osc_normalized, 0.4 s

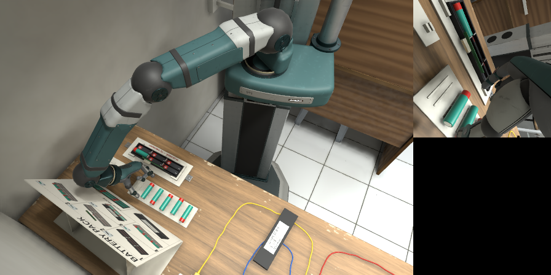R 368 -337 856, 15 43 -89, -95 30 -1, 51, tips 15 2 124, 15 91 125, 7 44 74. Base. Camera 756 -7 1832, -54 -14 -83, -22 98 -2

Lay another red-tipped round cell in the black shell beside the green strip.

[0.004, -0.002, -0.011, 0.001, 0.017, -0.016, -0.07, 0.000, 0.000, 0.000, 0.000, 0.000, 0.000, 0.000, 0.000, 0.000, 0.000, 0.000, 0.000]
